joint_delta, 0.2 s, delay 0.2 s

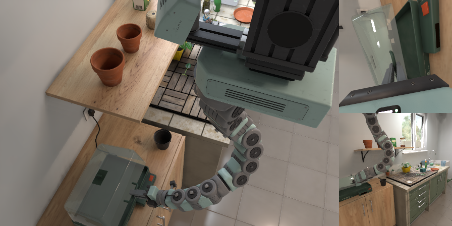R joints -60 -10 -16 26 -99 -16 1, 390 161 146, 90 2 -44, -44 -1 -90, 10. Torso joints 552. Base. Camera 46 603 1510, 21 -55 -81, -94 -35 0

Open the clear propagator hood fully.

R529502423566724519038497 B500500500
